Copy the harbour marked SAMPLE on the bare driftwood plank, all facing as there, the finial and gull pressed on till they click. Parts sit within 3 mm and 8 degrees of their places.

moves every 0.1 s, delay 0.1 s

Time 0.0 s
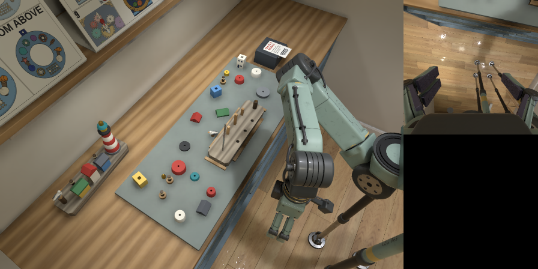C556 R554689315500600500540500592120e569649401

hold
B503497498
B509491492
B517482484
B525473478
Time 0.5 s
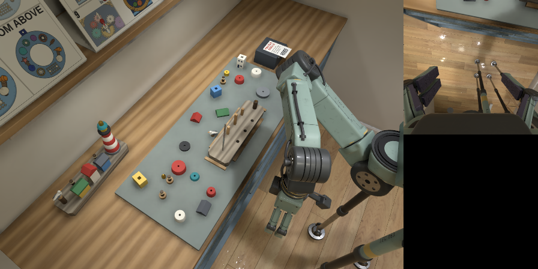C556 R552689319500600500541500591120e569649404

B531466473
B533464471
B533464470
B531467472
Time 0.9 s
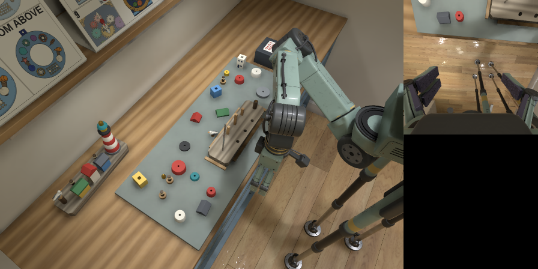C556 R547689349500600500549500587120e570649430

B525472477
B518480484
B510489491
hold
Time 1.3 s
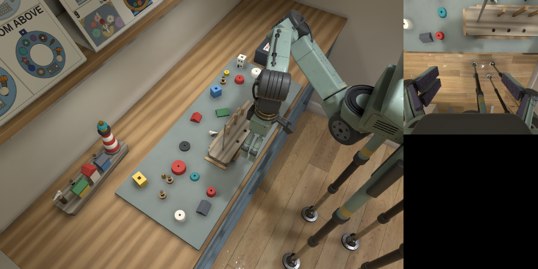C556 R544689372500600499554500584120e573649453

hold
hold
hold
hold
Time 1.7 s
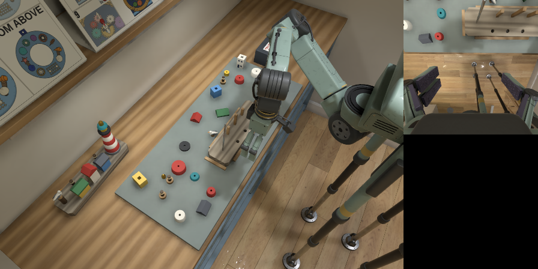C556 R544689371500600500554500584120e573649454

hold
hold
R495502499
R487505497
R476509493
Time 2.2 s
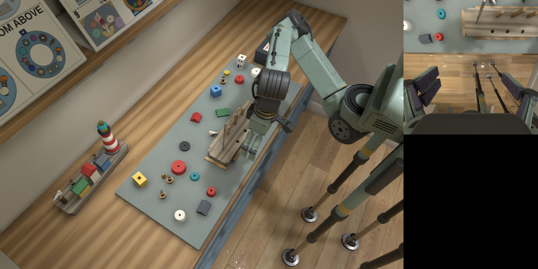C556 R543690372500600500554500584120e573649454

R467513490500500500460
R460516488500500500460
R455517487500500501460
R453518487500500501460
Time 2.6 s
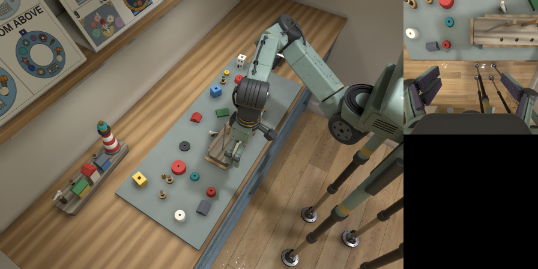C556 R530695368501600500554499584115e565651449

R453518487500500501460
R453518487500500501460e477508477
R453518487500500501460e478508476
R455517487499500502460e479510476
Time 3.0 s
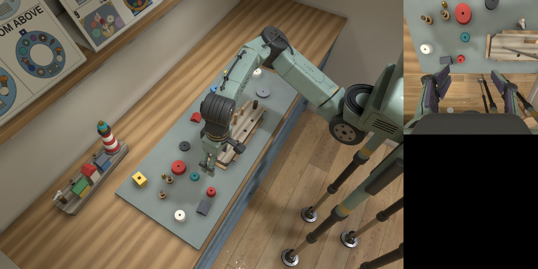C556 R510703362501600501554499584081e554655439

R453518487499500502460
R453518487500500501466
R454517487
R454518487
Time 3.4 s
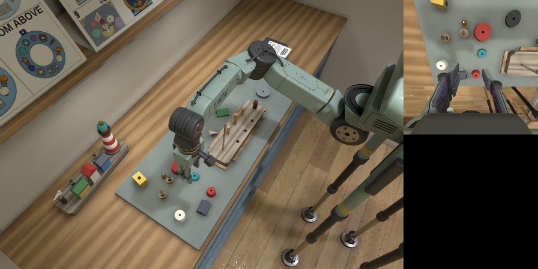C556 R490710357501600500554499584044e544661427

R456519488e484513467
R461523489e486514469
R469525491e489515475
R481523494e494511486
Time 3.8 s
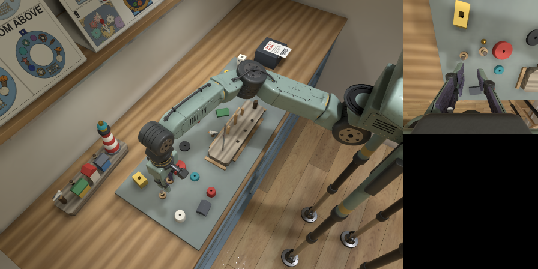C556 R471719351502600500554499584028e536667412

R493516498e498509498
R499508500e500504503
R500503500
hold
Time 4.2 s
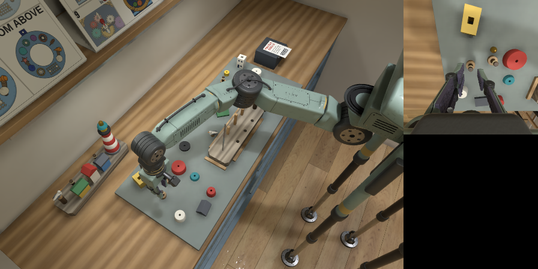C556 R467726350501600500554499584028e535671409

hold
R500504500
R500508500
R500513500
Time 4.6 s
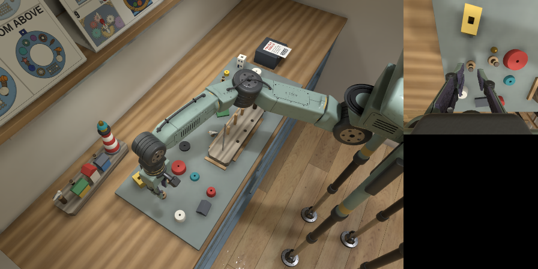C556 R467727350500600500554500584028e535671409

R500517500
R500515501
R500510501
R501505500
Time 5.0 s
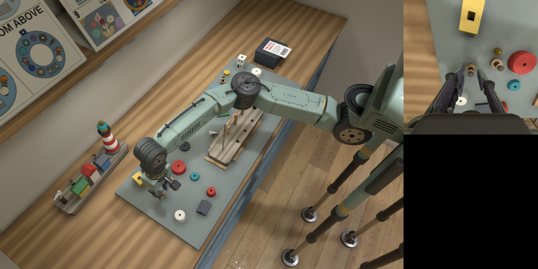C556 R467733350500600500554500584028e534675410

hold
R500500500
R500500500500500500472
hold
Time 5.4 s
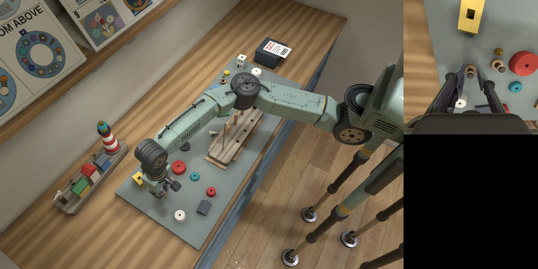C556 R467734350500600500554500584028e534675410

hold
hold
hold
hold
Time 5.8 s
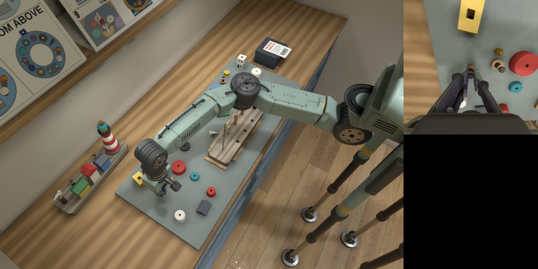C556 R467734350500600500554500584010e534675410

hold
hold
hold
hold
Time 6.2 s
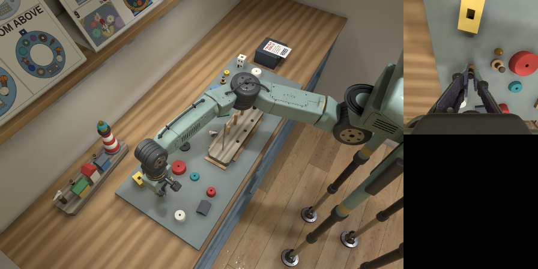C556 R467734350500600500554500584009e534675410

R499493500
R500485500
R502472501e503483499
R503462503
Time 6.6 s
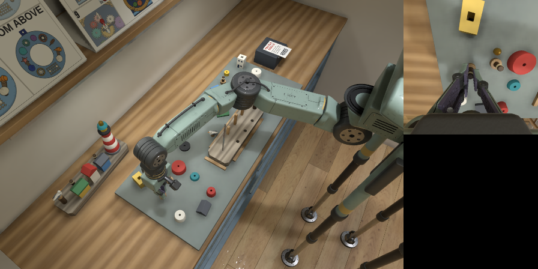C556 R467731350500600500554500584009e534674410

R507454506
R512453510
R519455515e513475518
R526460520e516476525
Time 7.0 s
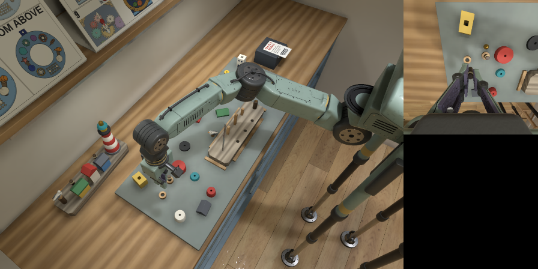C556 R470713353500600500554500584009e537665412

R532467524e520480533
R536474528e522485537
R538479529e525487538
R540481530e527488537
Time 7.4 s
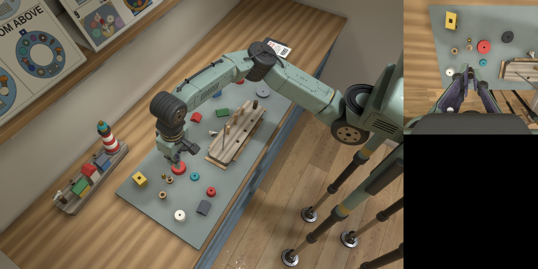C556 R483698362499600500554500584009e545656425

R539483530e528490535
R540483531e530491534
R539482531e531493531
R540482531e533494530
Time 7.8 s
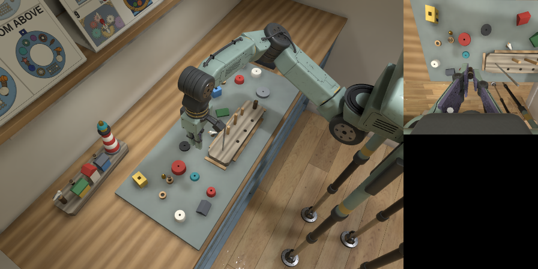C556 R500690375499600500554500584009e558651441

R540482531e534495528
R538484530e534497526
R539490530e535501526
R538500529e535507526
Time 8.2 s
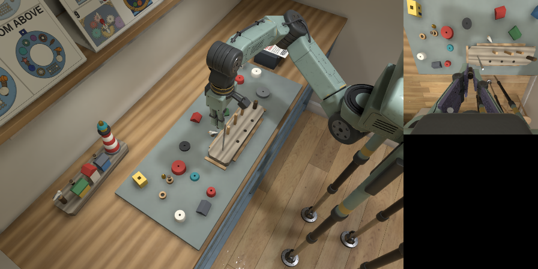C556 R517682389499600500554500584009e573649454

R533518525
R526534521
R519545515
R513549510
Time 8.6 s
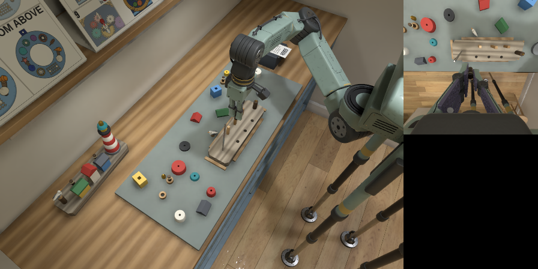C556 R531689400499600500554500584009e587655465

R508551506e510524512
R505552504
R503548502
R502544501
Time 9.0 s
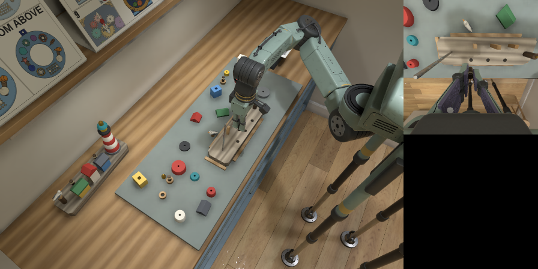C556 R535711403501600500554499584009e591666471

R500531501
R500518500
R500508500
R500502500
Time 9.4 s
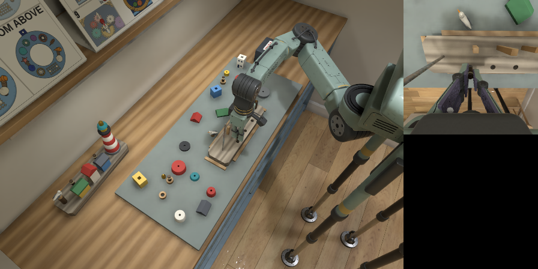C556 R535725403500600500554500584009e591674473

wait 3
R500500500
R500501500
R500503499
R500505499
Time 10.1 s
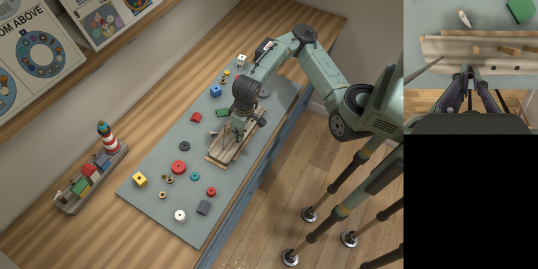C556 R535726403500600500554500584009e592674473

R500505500
R500505500
R500505500
R500506500
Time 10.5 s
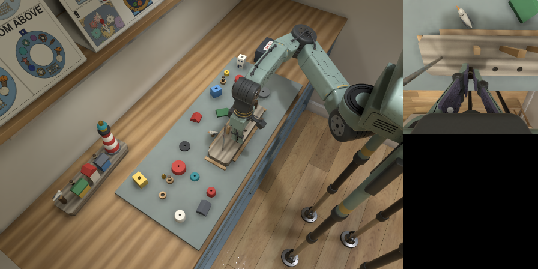C556 R535728403500600500554500584009e591676473

R500506500
R500505500
R500504500e501498500
R500503500
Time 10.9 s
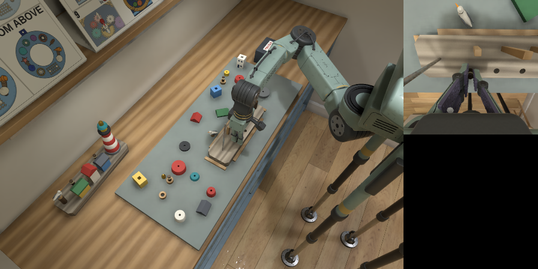C556 R535731403500600500554500584009e591677473

hold
hold
R500501500500500500510
hold
hold
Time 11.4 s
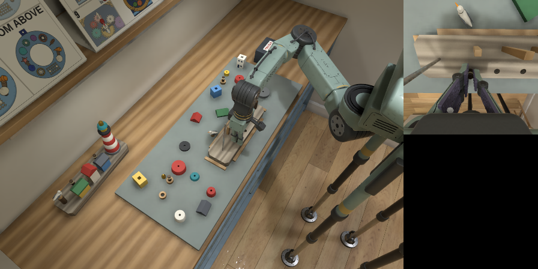C556 R535731403500600500554500584009e591676473

hold
hold
hold
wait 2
R500494500
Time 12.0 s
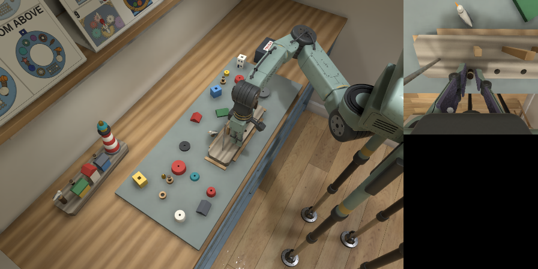C556 R535731403500600500554500584019e591676473

R500486500
R500473500
R500463500500500500509
R499454500
